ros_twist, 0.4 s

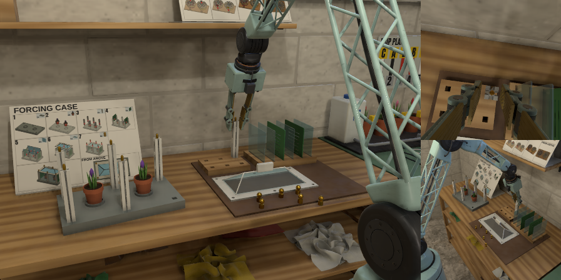R 649 -555 171, 26 -23 -94, -65 -76 1, 38. Camera 74 658 550, 47 -83 -32, -87 -49 1

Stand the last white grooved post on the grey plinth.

twist: {linear: {x: 0.000, y: 0.000, z: 0.000}, angular: {x: 0.00, y: 0.00, z: 0.00}}
gripper: {position: 0.000}
